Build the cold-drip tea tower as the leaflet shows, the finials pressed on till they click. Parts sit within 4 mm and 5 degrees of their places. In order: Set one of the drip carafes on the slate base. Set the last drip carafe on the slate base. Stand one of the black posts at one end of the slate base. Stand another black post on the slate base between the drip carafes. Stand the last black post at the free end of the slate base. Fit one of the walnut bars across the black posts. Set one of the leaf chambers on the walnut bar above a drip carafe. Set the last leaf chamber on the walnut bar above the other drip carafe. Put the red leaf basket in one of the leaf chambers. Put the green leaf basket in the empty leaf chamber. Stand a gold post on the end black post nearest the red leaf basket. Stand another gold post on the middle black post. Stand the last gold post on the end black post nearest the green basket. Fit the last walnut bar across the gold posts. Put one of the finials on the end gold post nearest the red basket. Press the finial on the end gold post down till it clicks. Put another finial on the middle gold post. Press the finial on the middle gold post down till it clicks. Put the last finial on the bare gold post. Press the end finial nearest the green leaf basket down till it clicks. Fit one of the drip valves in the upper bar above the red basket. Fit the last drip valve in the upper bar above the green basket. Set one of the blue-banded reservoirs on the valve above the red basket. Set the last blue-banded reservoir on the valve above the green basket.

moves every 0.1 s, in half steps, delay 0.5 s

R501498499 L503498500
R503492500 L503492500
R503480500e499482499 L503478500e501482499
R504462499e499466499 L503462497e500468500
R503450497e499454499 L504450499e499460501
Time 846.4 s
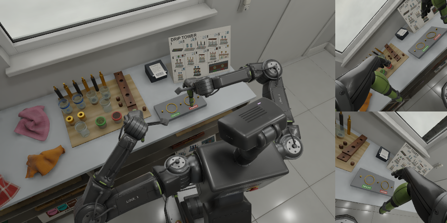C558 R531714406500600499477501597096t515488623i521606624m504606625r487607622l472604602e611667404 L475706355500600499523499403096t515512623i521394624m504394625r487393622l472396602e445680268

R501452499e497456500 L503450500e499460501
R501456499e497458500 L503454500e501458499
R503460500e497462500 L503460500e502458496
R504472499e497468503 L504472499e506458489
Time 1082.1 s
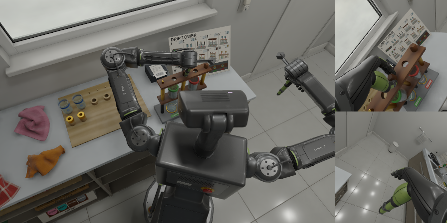C558 R650699405499600499593502537096t515488623i521606624m504606625r487607622l472604602e661663328 L527701432498600503503503400015t515470624i524443625m506439625r490458556l478458551e451651399

L496496498t500495499i499503499m500502499
Lt500501500i500499500m500499500
L499492499t500502500i500497500m500497500
L499484499t500504500i500495500m500496500
L497478497t500512500i501483500m500487500r500502502l500501502
L493476490t500513500i500483500m500487500r500502506l500501503
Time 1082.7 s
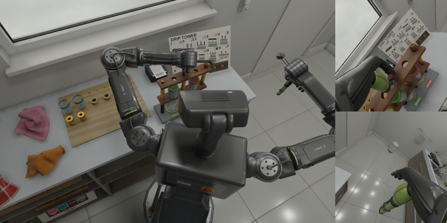C558 R650699405499600499593502537096t515488623i521606624m504606625r487607622l472604602e661663328 L527701431498600503503503400015t515470624i523443625m506438625r490458556l478458551e451651398

L492478483t500508500r500500505
L488484473r500500503l501502505
L487490466i500499500r500500502l501501504
L488498470r500500502l500500503
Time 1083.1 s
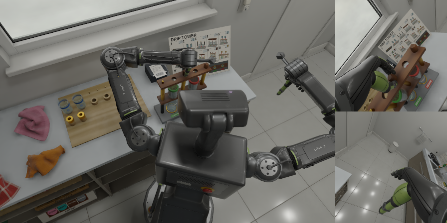C558 R650699405499600499593502537096t515488623i521606624m504606625r487607622l472604602e661663328 L527700432498600503503503400020t515473625i523440625m506436625r490458556l478458551e451651398

L491504478r500500502l500500502
L493508487r500500502
L496516496r500500502
L496522498r500500502l501500501
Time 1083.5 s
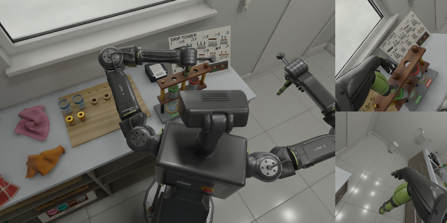C558 R650699405499600499593502537096t515488623i521606624m504606625r487607622l472604602e661663328 L525696428498600503503503400046t515484625i524423625m506423625r490459561l478460555e449649397

L497528497
L496532496i499503501r500501501
L494534497
L494534497i500504501
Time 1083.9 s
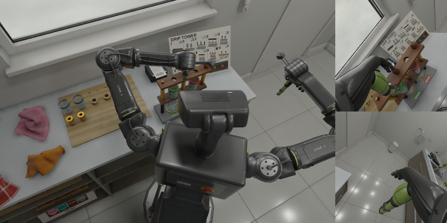C558 R650699405499600499593502537096t515488623i521606624m504606625r487607622l472604602e661663328 L524695424498600504503504400046t515484625i524422625m506423625r490459564l478461559e448649396

L494532497i500505501
L494524497i500506501
L494512497i500506501
L496502496i500506500e504492499
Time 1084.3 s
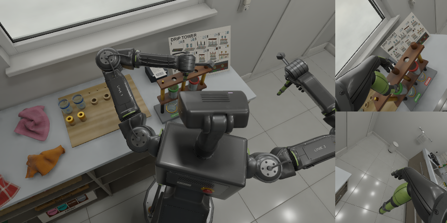C558 R650699404499600499593502537096t515488623i521606624m504606625r487607622l472604602e661663328 L524696424500600507503507400047t515484625i524421625m506423625r490459566l479461559e447650396

L496494496i499506500
L496494496
hold
Li500497500
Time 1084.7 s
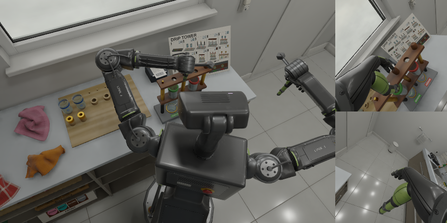C558 R650699405499600499593502537096t515488623i521606624m504606625r487607622l472604602e661663328 L524696424500600507503507400047t515484625i524421626m506423625r490460566l479461559e447650396

hold
Li500496499
hold
Li500499500
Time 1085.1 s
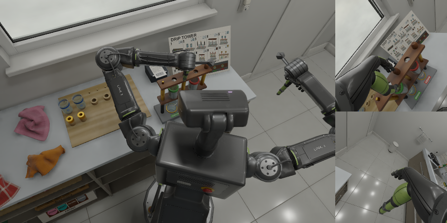C558 R650699405499600499593502537096t515488623i521606624m504606625r487607622l472604602e661663328 L524695424498600503503503400044t515484625i523427626m506423625r490460566l479461559e448648396

L493496498t500507500i500492500m500493500
L484490501500498500500
L466486504500494500500
L440488509499490499500
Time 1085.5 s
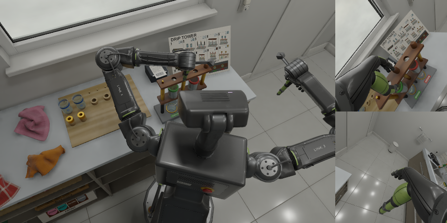C558 R650699405499600499593502537096t515488623i521606624m504606625r487607622l472604602e661663328 L524695424498600503503503400045t515484625i523424626m506423625r490460566l479461559e448648396

L415494513499486499500
L392500518500480500500e425522457
L380510521500478500500
L383522521500480500500
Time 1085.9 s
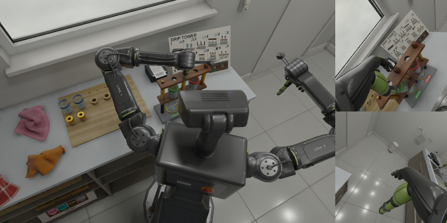C558 R650699405499600499593502537096t515488623i521606624m504606625r487607622l472604602e661663328 L523694424498600503503503400055t515488625i523418625m506418625r490460566l479461559e447648395

L387538519499480501500
L397554518499482501500
L406570516500482500500
L410582515500484500500
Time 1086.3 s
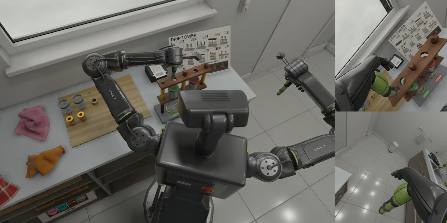C558 R650699405499600499593502537096t515488623i521606624m504606625r487607622l472604602e661663328 L506693427498600502514502401059t515490625i523416625m506416625r490460566l479461559e434652389

L415588513500484500500
L417588514501484501500
L417590514501484501500
L417590514500486500500
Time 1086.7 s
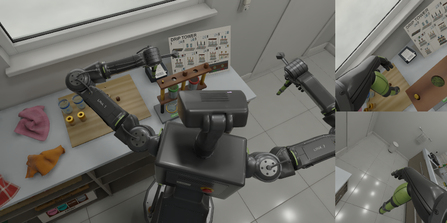C558 R650699405499600499593502537096t515488623i521606624m504606625r487607622l472604602e661663328 L482701432498600500528501404060t515490625i523416625m506416625r490460566l479461559e419662378

L417590514500486500500
L416590515500484500500
L419586515500484500500
L420584514500486500500
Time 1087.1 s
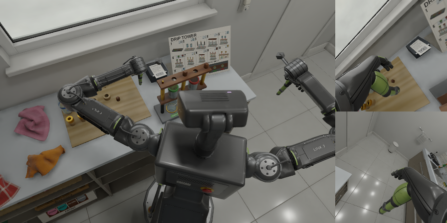C558 R649699405499600499593502537096t515488623i521606624m504606625r487607622l472604602e661663328 L464720435498600500539500408060t515490625i523416625m506416625r490460566l479461559e410673368

L432576511501486501500
L443562509501488501500e502502509
L463540507e502500511
L483514502501496499500e501500507
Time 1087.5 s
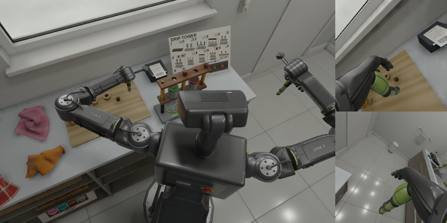C558 R649699405499600499593502537096t515488623i521606624m504606625r487607622l472604602e661663328 L446740439499600499549499413060t515490625i523416625m506416625r490460566l479461559e407678361

Le500500503
hold
hold
L501498499
